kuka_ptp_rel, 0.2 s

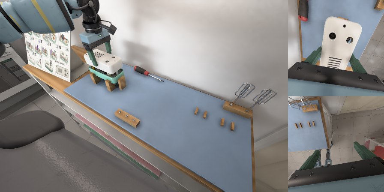R joints 153 62 -91 103 -64 115 -133, 417 -350 297, -1 0 -100, 0 -100 0, 110. L joints 140 58 -106 84 -78 95 -72, 543 416 153, 0 0 -100, -99 11 0, 84. Torso joints 404. Base. Head 25 48. Camera 186 33 427, 61 28 -74, 42 -91 0

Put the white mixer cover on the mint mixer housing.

L: PTP_REL {A1 -0.50, A2 0.13, A3 -0.06, A4 0.16, A5 -0.24, A6 -0.52, A7 0.00}
L: GRIP(77.6)
